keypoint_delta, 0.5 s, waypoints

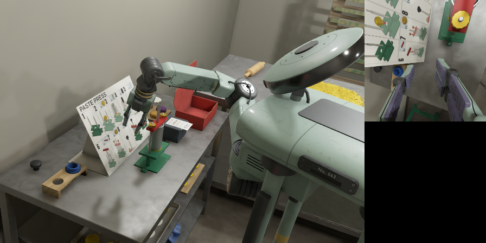R -101 632 1135, -22 96 19, 95 26 -19, 41. Base. Camera 1654, 6 46 88, 99 -13 0

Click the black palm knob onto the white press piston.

R400568420438471463471503514 B500500500
